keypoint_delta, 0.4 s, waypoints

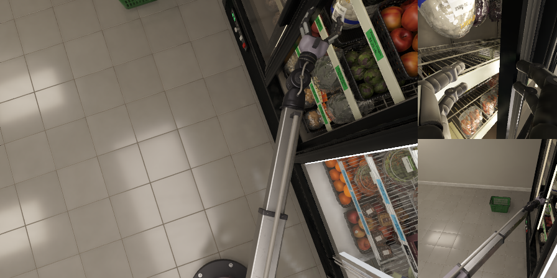R 402 1000 553, 41 0 91, -91 0 41, 73, tips 18 -40 147, 18 50 146, -18 50 146, -18 -40 147. Camera 2219, 0 99 13, 100 0 0

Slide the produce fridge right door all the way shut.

R522500486492500501521499492t500499500i500472498m500473498r500500500
